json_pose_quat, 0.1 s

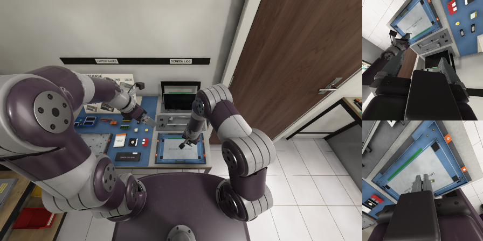R 391 -52 73, 14 6 -99, -48 -87 -12, 7. L 373 156 357, 20 -33 -92, 72 69 -9, 94. Base. Head 0 55. Camera 15 1 849, 57 0 -82, 0 -100 0
{"right": {"position": [0.391, -0.052, 0.073], "rotation": [0.046, -0.965, 0.250, -0.061], "gripper": 0.007}, "left": {"position": [0.373, 0.156, 0.357], "rotation": [0.161, 0.379, 0.904, -0.115], "gripper": 0.094}, "base": [0.000, 0.000, 0.000], "head": [-0.001, 0.959]}

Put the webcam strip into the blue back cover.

{"right": {"position": [0.366, -0.037, 0.073], "rotation": [0.051, -0.976, 0.194, -0.080], "gripper": 0.008}, "left": {"rotation": [0.161, 0.379, 0.904, -0.114]}}
